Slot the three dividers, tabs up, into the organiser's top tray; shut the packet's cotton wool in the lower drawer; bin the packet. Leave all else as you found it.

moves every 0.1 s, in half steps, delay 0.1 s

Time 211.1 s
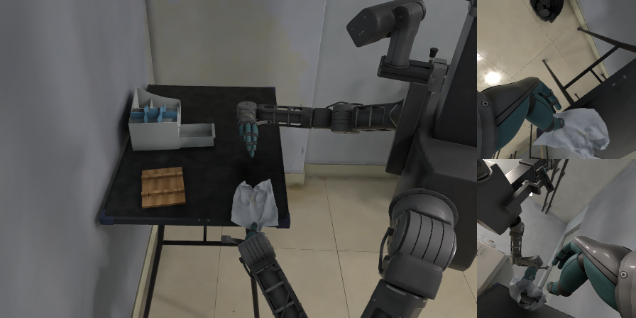C538 R512711534501547412492412453036t515521624i523572625m506572625r490540566e593701564 L514737469510510599501401510016t515469625i521436626m504439626r488438622e555720347

Lt500494500i500506500m500506500r500506499
Lt500494500i500506500m500506500r500506500
Lt500494499i500506499m500506499
Lt500492499i500507499m500506499r500505500
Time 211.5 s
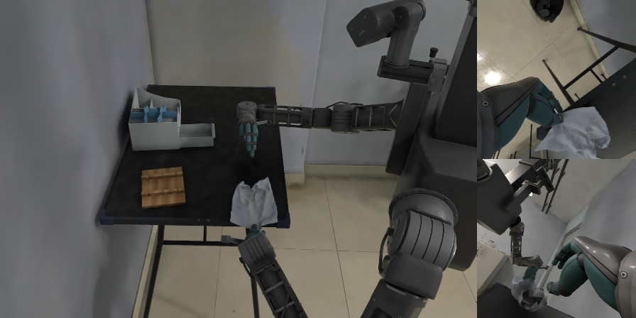C538 R512711534501547412492412453036t515521624i523572625m506572625r490540566e593701564 L514737469510510599501401510000t515461625i521445626m504447626r488447622e555720347

Li500506499m500506499r500505500
Lt500495499
Lt500496499i499506499m501502499
Lt502479492i498512496m501506497
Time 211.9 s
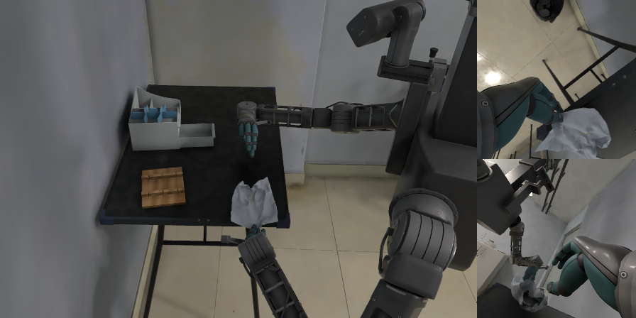C538 R512711534501547412492412453036t515521624i523572625m506572625r490540566e593701564 L514737469510510599501401510000t515461626i522447626m503451626r488452622e555720347

Lt504463481i497521490m501511493
Lt507451470i497528484m501515491
Lm501515491
Li496528485
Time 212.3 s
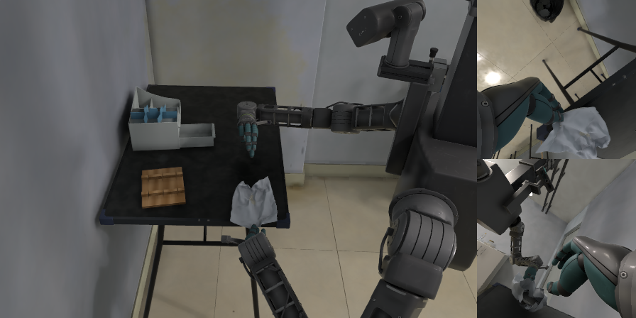C538 R512711534501547412492412453036t515521624i523572625m506572625r490540566e593701564 L514737469510510599501401510000t516460626i522447626m506451626r488453622e555720347

hold
hold
hold
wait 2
R498482514496500501500 L499484504506500499500
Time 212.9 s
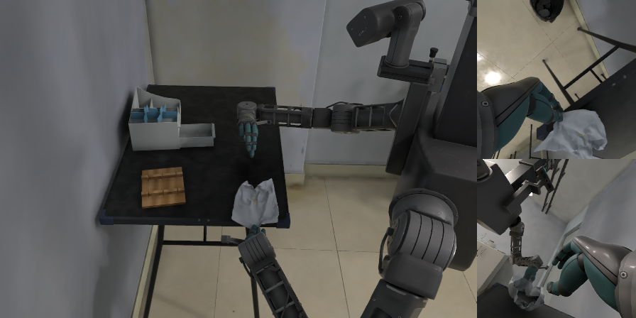C538 R512711534501547412492412453036t515521624i523572625m506572625r490540566e593701564 L514737470510510599501401510000t515458625i522446627m503454625r488453622e555720347

R496466527492502499500 L495468509512500498500
R495456533490502499500 L492456515516500500500
R495458533490500497500e485494494 L493454521516500500500
R497458533490500499500e483494492 L492452525514500498500
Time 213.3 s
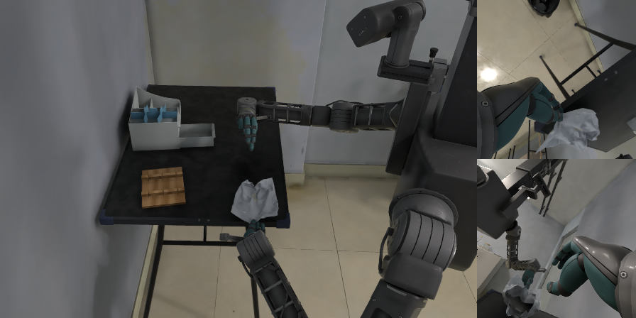C538 R512705539500543410492410457036t515521624i523572625m506572625r490540566e592699564 L513731471510504599500400504000t515458625i522446627m503454624r488453622e554721348

R496464529492500499500 L488450528514500498500
R497476519 L488448530514500500500
R499492506498500498500 L488448530514500500500
L490452528512500498500
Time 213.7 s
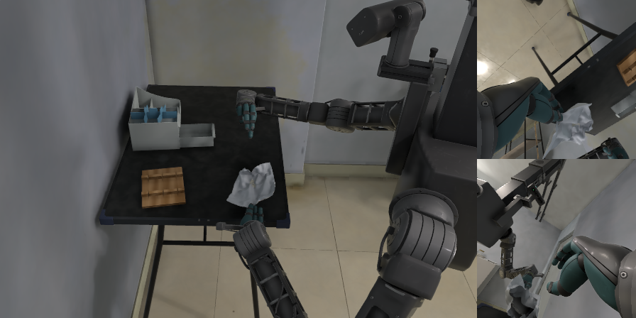C538 R511698544501538407491408462036t515521624i523572625m506572625r490540566e589697563 L511721477510493599500400493000t515458625i522446627m504454624r488453622e552722353

L491460523510500499500
L494476515506500499500
hold
hold
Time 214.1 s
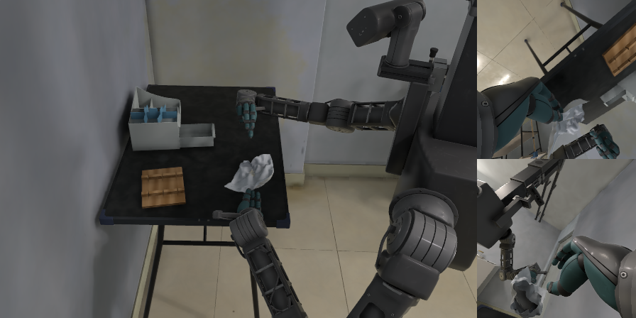C538 R511698544501537407491408463036t515521624i523572625m506572625r490540566e589698563 L509712482510486599499401487000t515458625i522446627m504454624r488453622e549723358

hold
hold
hold
R498498502
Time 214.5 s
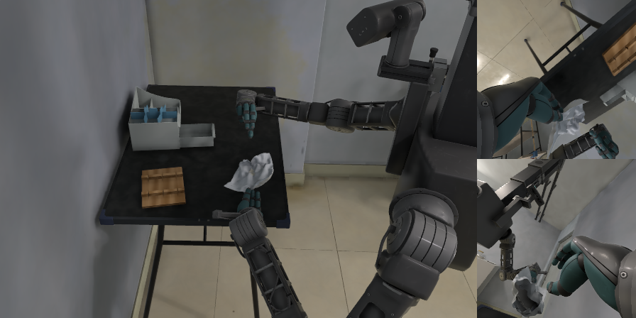C538 R511698544501537407491408463036t515521624i523572625m506572625r490540566e589698563 L509712482510486599499401486000t515458625i522446627m504454624r488453622e549723358

hold
hold
hold
R507506493495504495500t500504500i500498500m500498500 L500494500508500499500
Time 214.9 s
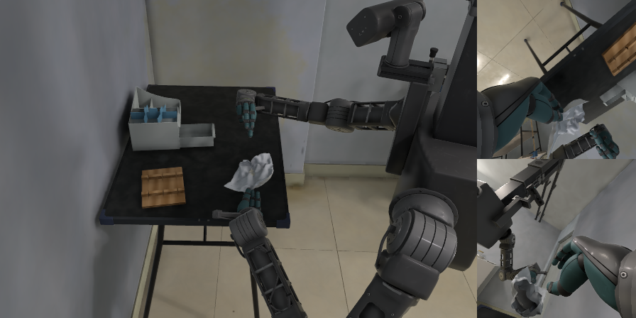C538 R511698544501537407491408463036t515521624i523572625m506572625r490540566e589697563 L509712482510486599499401486000t515458625i522446627m504454624r488453622e549723358

R514512486490510489500t501518496i499491498m500491497r500500498e542542500 L500490500514500498500
R521518481487516482500t500506499i500497499m500497499r500500499e560562493 L502488500516500498500
R523520478485518480500t502519495i499490498m499490497r500500498e569564490 L502488500516500500500i496530484
R523518476483518478500t500500501i500500501m500500501r500500501e573560485 L500486500516500500500
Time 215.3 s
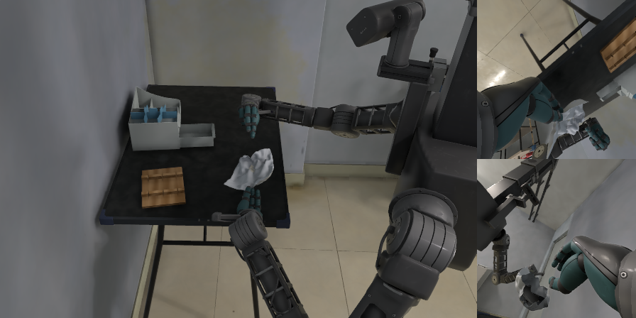C538 R513700542497532405482407469019t515533622i523566624m506567623r490540565e596705563 L509710482510479597498402479000t515458625i522446627m504454624r488453622e551725358

R523516478483516480500t501511497i500494499m500494499r500500498e568554480 L500488502516500498500
R519514481487514482500t499487503i501505501m500505502r500500501e556544480 L500486502516500498500
R514512486490512487500i501505501r500500501e542532484 L500490500514500498500t506454471
R507506493t499487503r500500502e523518491 L500494500508500501500
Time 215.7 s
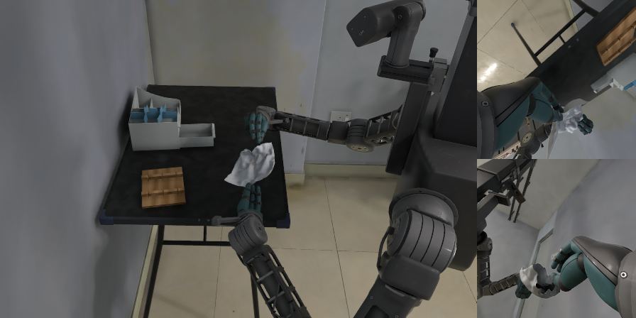C538 R517703538490523403465408482010t516538621i523563624m506563623r490540564e610716559 L509707482509468594497405468000t515457625i522446627m504455624r488453622e554727358

R502502498498502498500
L498498500502500500500
hold
hold
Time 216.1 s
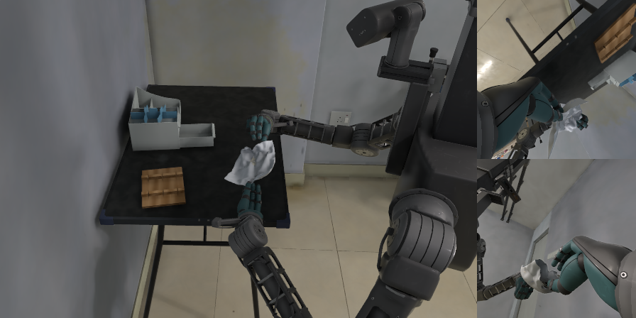C538 R518703537488521403462409485028t515525624i524568625m506568625r490540566e613718558 L509706482509464593497407464000t515457625i522446627m504455624r488453622e556727359

hold
hold
R500510486e500512484
R502520471e502524471
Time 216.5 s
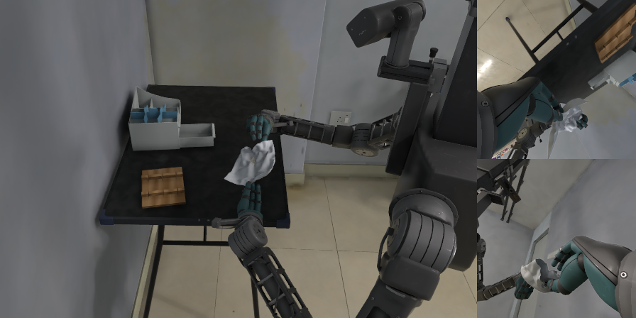C538 R518703537488521403462409485028t515525624i524568625m506568625r490540566e613718558 L509706482509464593496407464000t515457625i522446627m504455624r488453622e556728359

R502524461e504524471
R501520464
R497514466
R495512466
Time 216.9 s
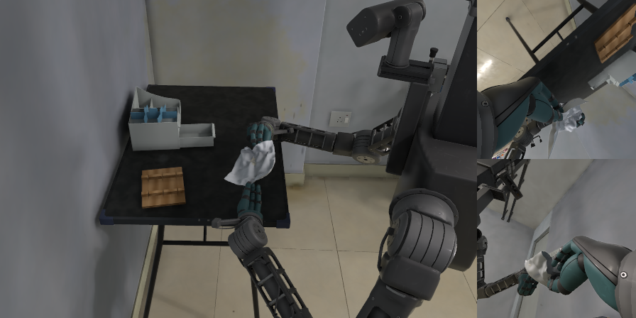C538 R519708530488521403462409485028t515525624i524568625m506568625r490540566e614722553 L509706481509464593496407464000t515457625i522446627m504455624r488453622e556727359

R495510464
R495510464
R495508466
R497506468
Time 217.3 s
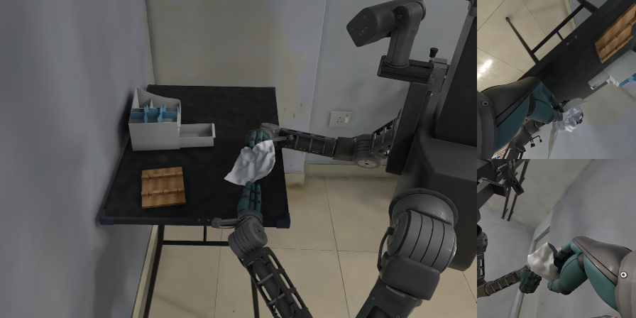C538 R517710523488521403462409485028t515525624i524568625m506568625r490540566e614724550 L509706482509464593496407464000t515457625i522446627m504455624r488453622e556727359

R498506472
R496506474m501501501
R497504476
R497502478
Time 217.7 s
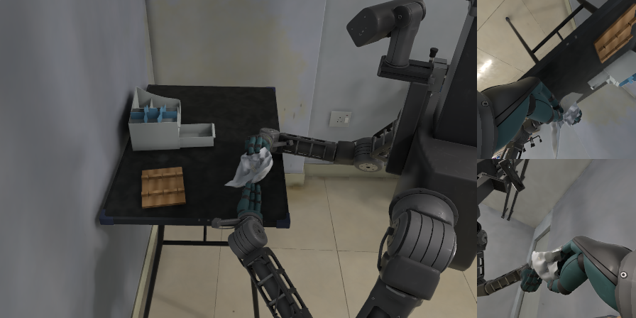C538 R517711517488521403462409485028t515525624i524568625m506568625r490540566e614726547 L509706481509464593496407464000t515457625i522446627m504455624r488453622e556727358

R498500486
R499500494t500501500
hold
hold
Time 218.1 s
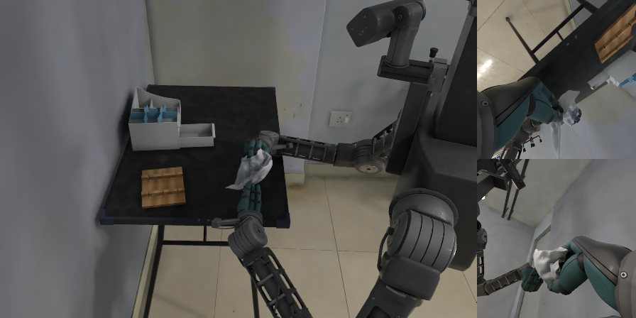C538 R516712514488521403462409485029t515525624i524568625m507569626r490540566e614727546 L509706482509464593496407464000t515457625i522446627m504455624r488453622e556727359

R502494516m499500500 L498504486
R504486530e501488520 L496508470498500500500
R505484538502498502500 L497520464494500501500
R503490534508498503500 L498532470488500502500
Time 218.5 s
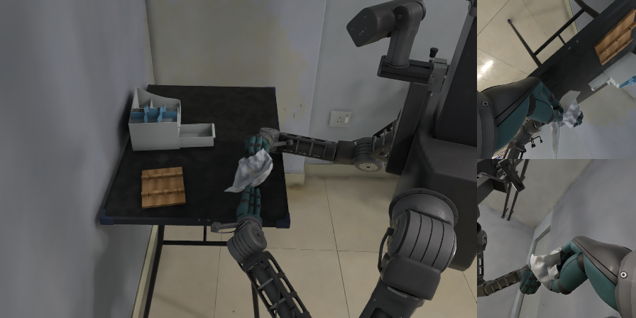C538 R517710517488521403462409485028t515525624i524568625m506569626r490540566e614726548 L508707479509464593496407465000t516457625i522446627m504455624r488453622e557727356

R499502522515494506500 L499548476480500503500
R499512510521492507500 L499556482476500503500
R499518504523492509500 L502562486474500502500
R498518502525492508500 L502562488472500502500
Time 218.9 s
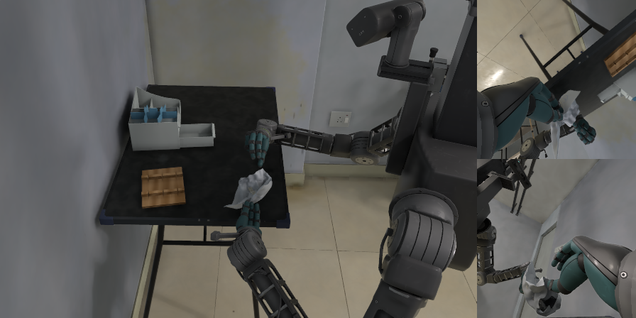C538 R517711522491530405466409475028t515525624i524568625m506569626r490540566e612722552 L508716473510476597498403476000t516457625i522446627m504455624r488453622e557724351

R498518502525490508500 L502562488472500502500
R496516503525490508500 L500556488474500504500
R496518503523490509500 L501548492476500503500
R498520502523492509500 L502538498480500501500
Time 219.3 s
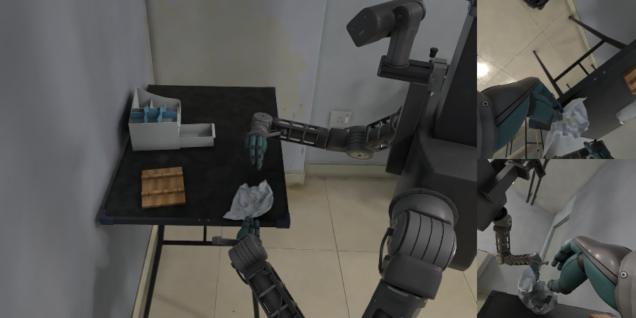C538 R517715523495548412475414455028t515525624i524568625m506569626r490540566e608719555 L508731471510497599500400497000t516457625i522446627m504456623r488453622e556722349

R498518502525492508500 L500530502482500501500
R498518502525492508500 L500524502484500502500
R498516502521492507500 L500516500490500501500
R500514500517492506500
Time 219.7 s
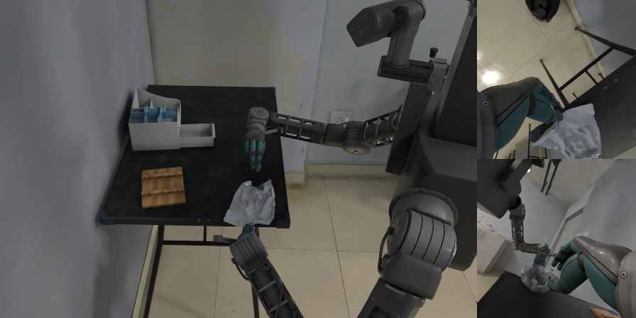C538 R516720523496562422483422439028t515525624i524568625m506569626r490540566e604715557 L509738471510509599501400509000t516457625i522446627m504456623r488453622e553721350

R500506500510496503500
R500502500
hold
R500500500
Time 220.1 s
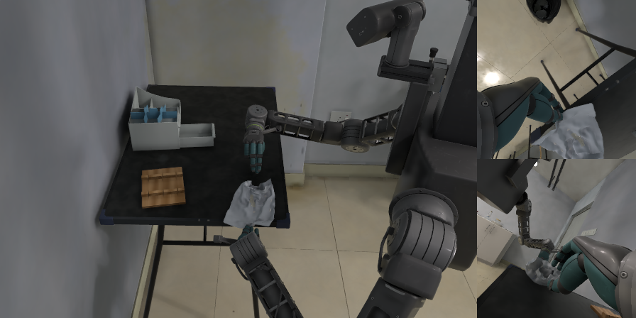C538 R516721524497567426486426434028t515525624i524568625m506569626r490540566e603714558 L509738471510510599501400510000t516457625i522446627m504456623r488453622e553721350

R500498498502500500500
R499490492510498499500
R500478486520498497500
R499468482530498496500e494472525
R499468478535496493500e488466526
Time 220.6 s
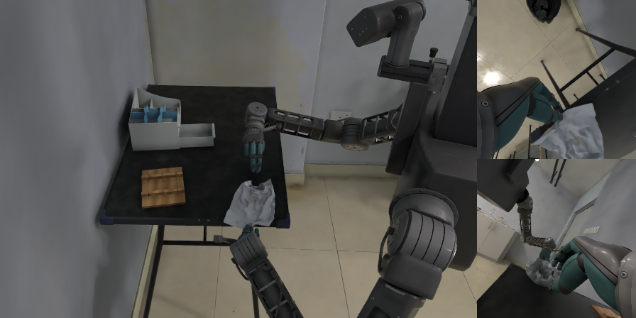C538 R516719522499572431485431429028t515525624i524568625m506569626r490540566e603713559 L509738471510510599501400510000t516457625i522446627m504456623r488453622e553721350

R496476474537496493500
R496486472538496495500
R496490472538496495500
R498490472538496495500
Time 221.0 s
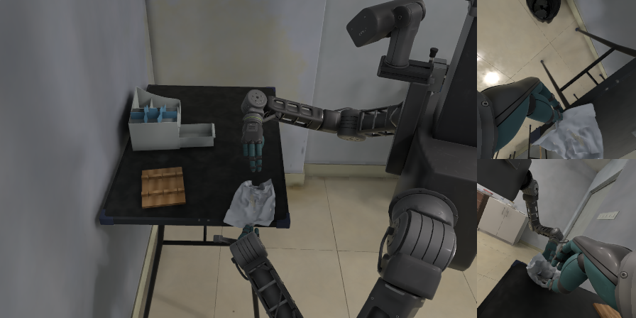C538 R516715518504588452485453413028t515525624i524568625m506569626r490540566e599706563 L509738471510510599501400510000t516457625i522446627m504456623r488453622e553722350

R497492476532496495500
R497494482524498497500
R499498490
R501500496504500499500
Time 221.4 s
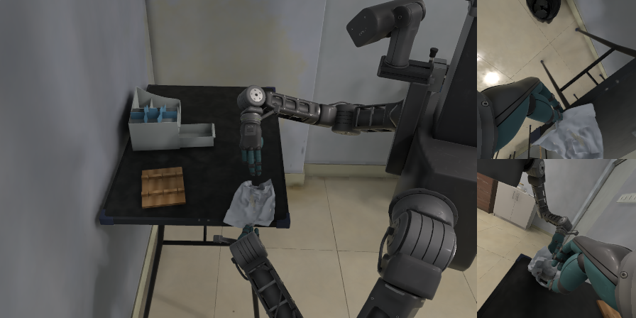C538 R515714514508595471486473405028t515525624i524568625m506569626r490540566e594701564 L509738471510510599501400510000t516457625i522446627m504456623r488453622e553722350

hold
hold
R500502498510498503500t500494500i500506500m500505500
R504506497521498503500t500489500i500511500m500511500
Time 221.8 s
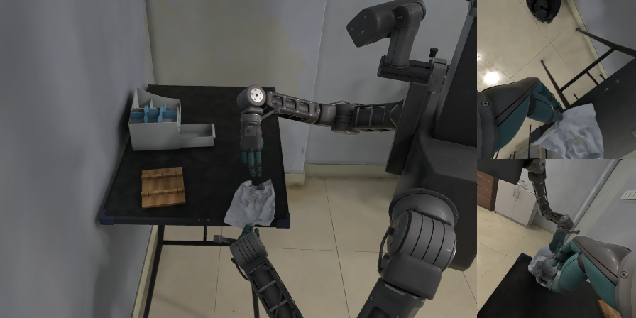C538 R515714513509596475485476404028t515525624i524568625m506569626r490540566e594701564 L509738471510510599501400510000t516457625i522446627m504456623r488453622e553722350

R507508495529498506500
R507512495533498505500
R505514495531496506500
R504518497523498505500
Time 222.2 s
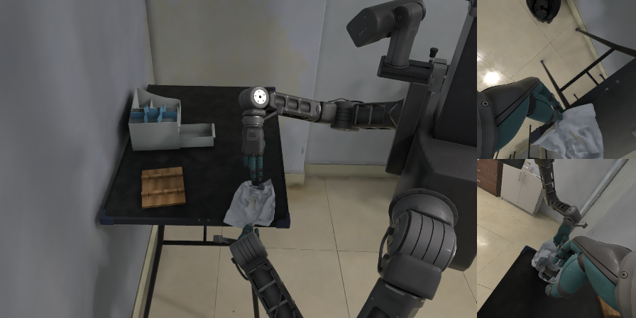C538 R516716513506600494487495401049t515515624i524579625m506579626r490540566e593698565 L509738471510510599501400510000t516457625i522446627m504456623r488453622e553722350

R504524497512498502500
R502530498
R502534498500500500500
R500532500
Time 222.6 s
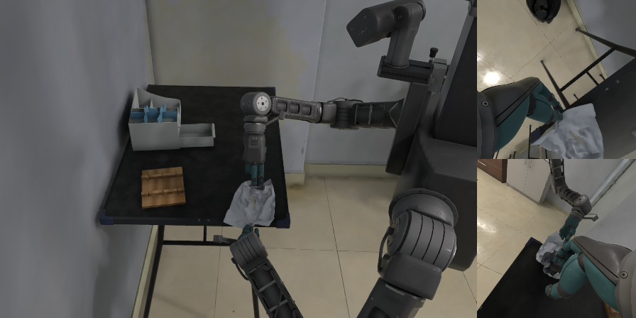C538 R517721513504600505489506401050t515515624i524579625m506580626r490540566e592698565 L509738471510510599501400510000t516457625i522446627m504456623r488453622e553722350

R500520500
hold
hold
R500500500
R500502500m501500499
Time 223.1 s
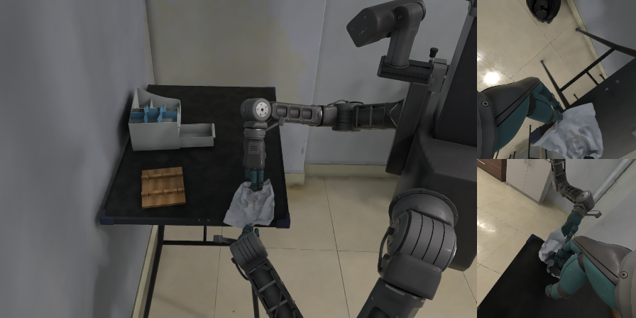C538 R517725513504600505488505401050t515515624i524579625m506580626r490540566e594700565 L509738471510510599501400510000t516457625i522446627m504456623r488453622e553722350

R499512496
R499520492
R497526492
R497526494
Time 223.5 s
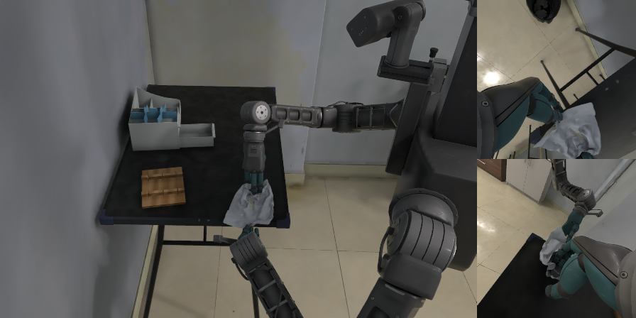C538 R517727512504600505489505401050t515514624i524579625m507579625r490540566e594701564 L509738471510510599501400510000t516457625i522446627m504456623r488453622e553722350

R497526496
R497524496m499500501
R498524498
R498524498
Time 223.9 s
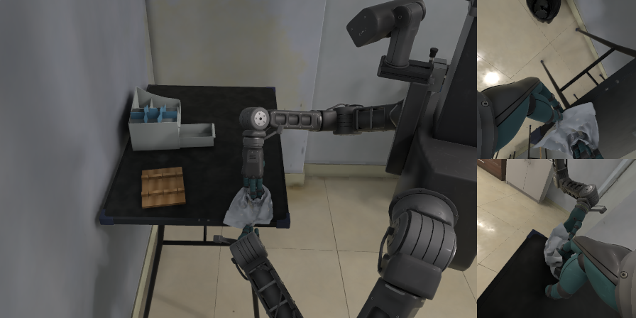C538 R516732511504600505489505401049t515514624i524578625m507579625r490540566e594702563 L509738471510510599501400510000t516457625i522446627m504456623r488453622e553722350

Ri500502501
hold
Rm499502500
Ri500503500
hold
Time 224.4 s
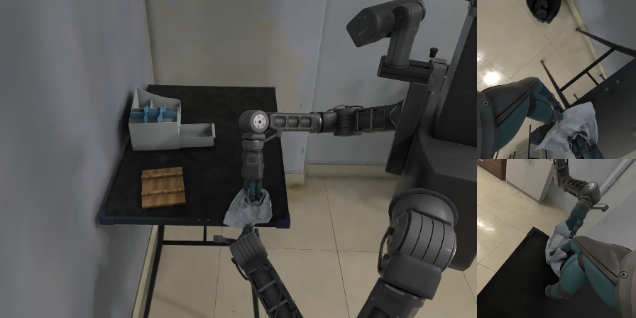C538 R516735511504600505489505401049t515514624i524578626m506578625r490540566e595703563 L509738471510510599501400510000t516457625i522446627m504456623r488453622e553722350

Rm500502501
Rm500502501
hold
Rm501502500
R500504502
R501506506
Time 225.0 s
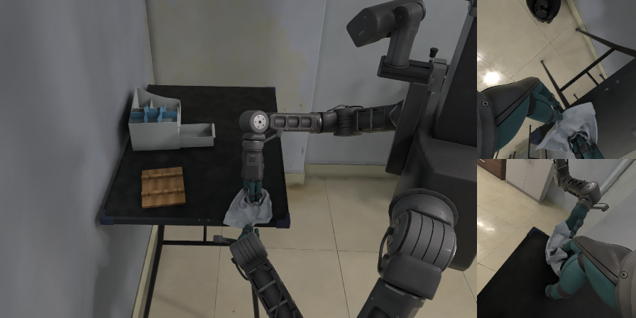C538 R516735511504600505488505401050t515514624i524580626m506579626r490540566e595703563 L509738471510510599501400510000t516457625i522446627m504456623r488453622e553722350

R502506512
R504504516
R505502518i500499499
R503500518
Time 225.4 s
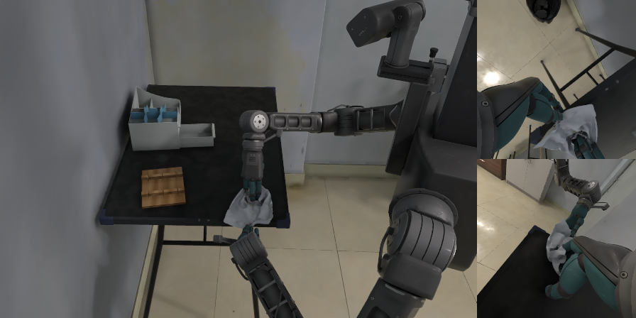C538 R516735513504600505488505401052t515514624i524581626m507581625r490540566e595703563 L509738471510510599501400510000t516457625i522446627m504456623r488453622e553722350

R501500518
R501500518i500499500m500499500
R503500518
R502500516i500498501
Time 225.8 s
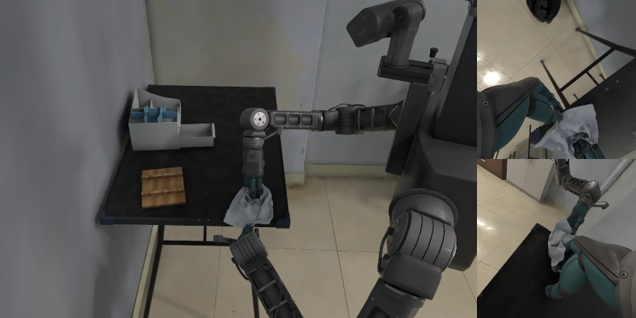C538 R516735517504600505488505401051t515514624i524581625m507581626r490540566e597703564 L509738471510510599501400510000t516457625i522446627m504456623r488453622e553722350

R501502510m500498500
R501502506i500497500
hold
Rm499498499
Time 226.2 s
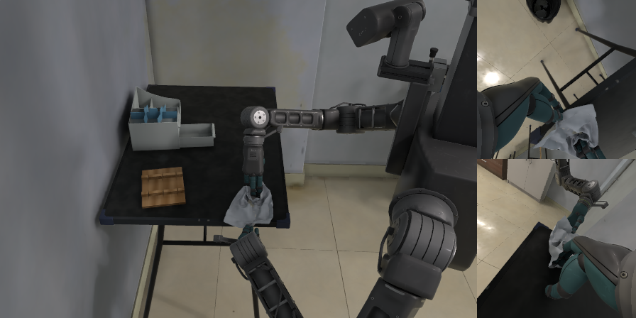C538 R517736519504600505489505401051t515514624i524580626m507580626r490540566e597702565 L509738471510510599501400510000t516457625i522446627m504456623r488453622e553722350

Rt500503500i500495500m499495499
R501492506t500502500i500498500m500497500
R500484512t501516497i499492499m500492498r500500498
R501476522t500505500i500495500m500495500r501500500e502482514
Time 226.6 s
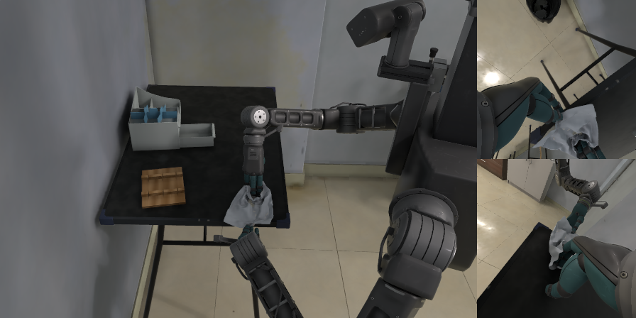C538 R517735519504600505488505401048t515517624i524580626m506579625r490540566e598702565 L509738471510510599501400510000t516457625i522446627m504456623r488453622e553722350

R502474530t500503500i500499500m500495500r500500501 L498500498
R503472532496500499500t499500501i501500500m500496501r500500501
R502474526490500499500i500502500
R498478516480502499500i500501499m500494499
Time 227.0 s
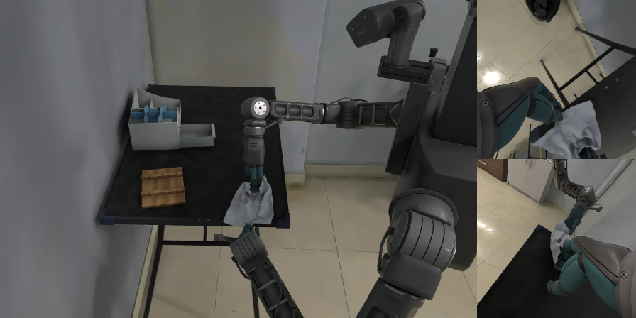C538 R517729524504600502488503401045t515523624i524590626m507576626r490540566e598699568 L509738472510509599501400509000t516457625i522446627m504456623r488453622e553722351

R497482507471502498500t501511497i499491500m499492497r500500499
R496484501465502497500t501500500i500499500m499497499r499500500
R495484497463502497500t501512497i500490501m499490497r500500499
R493484497463504497500t500495502i501498501m500497500r500500501
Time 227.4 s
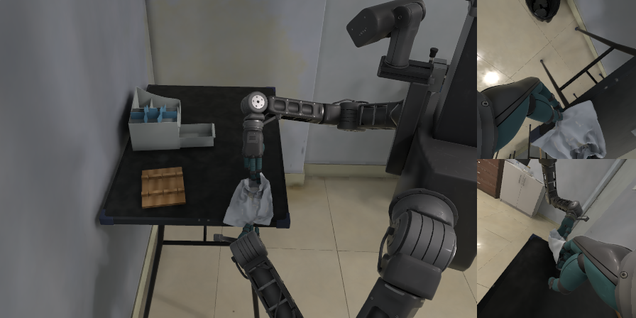C538 R517726524505598482487483402039t516529623i523593625m506574625r490540566e599701567 L509738471510510599501400510000t516457625i522446627m504456623r488453622e553722351

R495486493464502499500t500506499i500494501m500495499r500500499
R495490493469502498500t499492502i501499500m500501501r500500501
R497492494477502497500i500491500
R497494496486502500500i500491499
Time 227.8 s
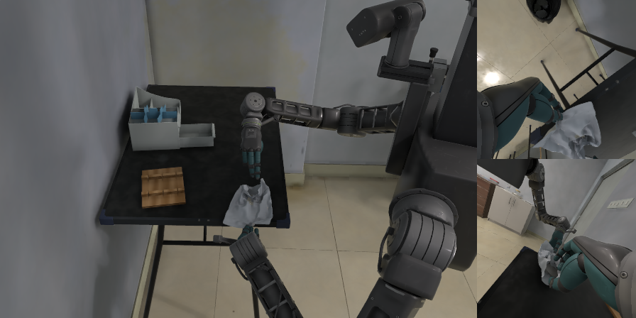C538 R516723522506591459484460409033t515529624i524586626m506569625r490540566e600704565 L509738471510510599501400510000t516457625i522446627m504456623r488453622e553722350

R500498498494500501500i500490499
Rt500501500i500491500m500499500
Rt502518495i500494499m500491497r500500498
Rt500499500i500498500m501500500r500500499
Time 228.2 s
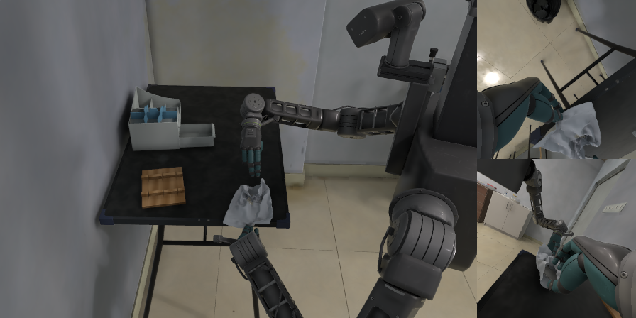C538 R516722522506589455484456411030t515526624i523573625m506569625r490540566e600705564 L509738471510510599501400510000t516457625i522446627m504456623r488453622e553722350

Rt500497501i500497500m500501501
R499490508494500501500i500497501r500500501 L500488502504500499500
R499478520484502502500i500496500 L501474504512500498500
R499468533474504504500i500497500 L499466508518500499500
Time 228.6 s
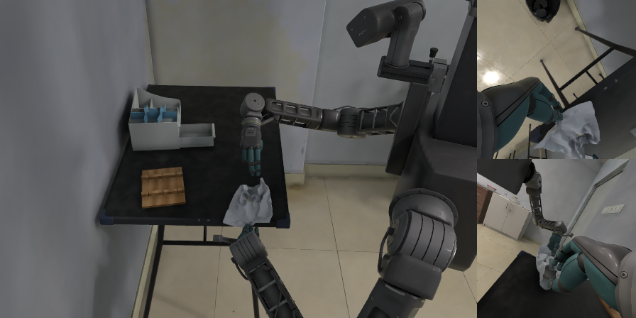C538 R516722522505589454485455412027t515527625i523570625m506568625r490540566e600705564 L509737471510509599501400509000t516457625i522446627m504456623r488453622e553722350

R499462538470504504500 L501462510520500499500
R500460540468504505500 L502460514520500497500
R498460539467504507500 L501456518520500497500
R498466541467504507500 L499454520520500497500
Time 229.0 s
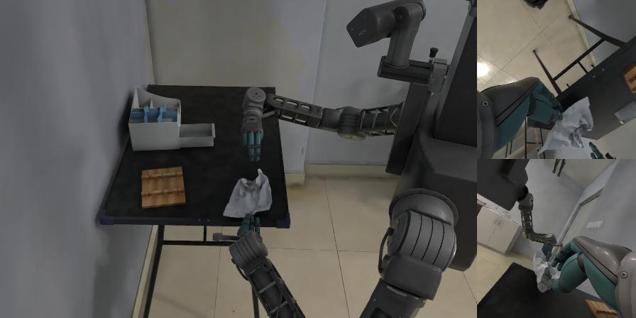C538 R515714529501578437484438423027t515526625i523567625m506568626r490540566e600706564 L509729473510496599500400496000t516457625i522446627m504456623r488453622e555723350

R498472541466502505500 L499450524520500499500
R500476540468502505500 L499452524522500499500
R497476537468502505500 L500452526522500499500
R499480533472502504500 L499456524520500497500
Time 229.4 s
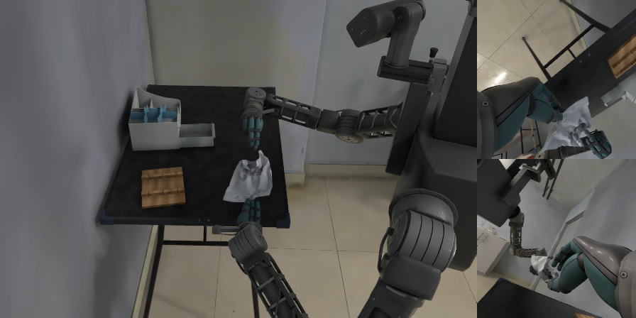C538 R515707537496560420486421441027t515526625i523567625m506568626r490540566e599707562 L509718478510481598498402481000t516457625i522446627m504456623r488453622e555725354

R499484524480502503500e494496499 L501460520518500497500
R498490514488502502500 L500474512
L501490506504500499500
hold
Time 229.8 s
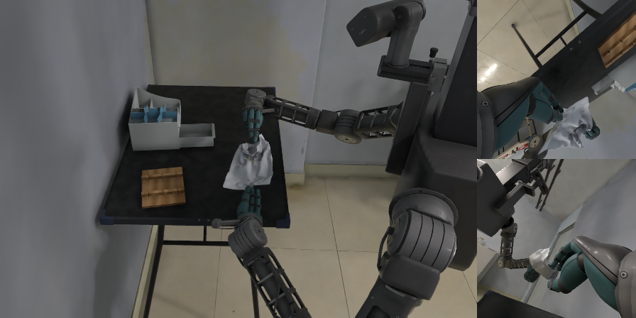C538 R515703542494547412487412454027t515526625i523567625m506568626r490540566e598707561 L509710482509469595497405470000t516457625i522446627m504456623r488453622e555727358

hold
hold
R499496496508500499500t500497500i500503500m500502500 L500496500494500501500
R499494492518498497500t500496500i500504500m500504500 L500494500488500502500
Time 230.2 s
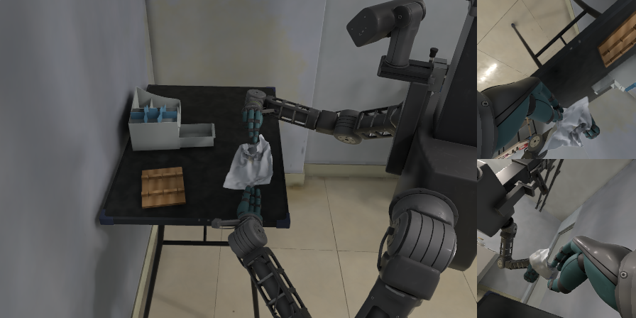C538 R514703542494547412487412454027t515526625i523567625m506568626r490540566e597707561 L509710482509470595497405470000t516457625i522446627m504456623r488453622e555727358

R498492488522498497500m500503500 L500490500486500502500
R496492486524498499500 L500492500486500502500
R498492486524498499500 L500492500486500502500
R498492488524498497500 L500494500486500502500
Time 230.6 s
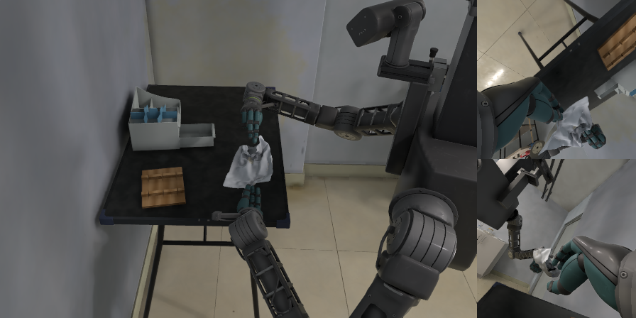C538 R514702539496561421486421440034t515522625i523571625m506571626r490540566e598705563 L509708482510479597498402480000t516457625i522446627m504456623r488453622e551725358

R498494488522498497500
R499494490518498497500
R499496496510500501500
hold
